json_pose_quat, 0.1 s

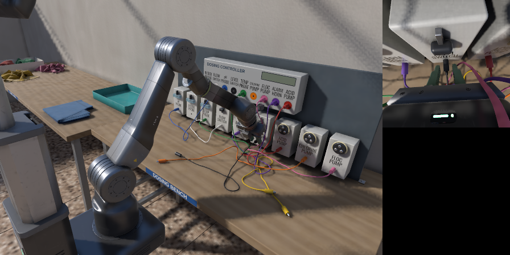R 712 -126 66, 58 0 -82, 0 -100 0, 30. Base. Camera -241 -637 615, 65 63 -43, 70 -71 1
{"arm": {"position": [0.712, -0.126, 0.066], "rotation": [0.000, -0.953, 0.001, -0.303], "gripper": 0.030}, "base": [0.000, 0.000, 0.000]}

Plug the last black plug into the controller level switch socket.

{"arm": {"position": [0.687, -0.126, 0.081]}}
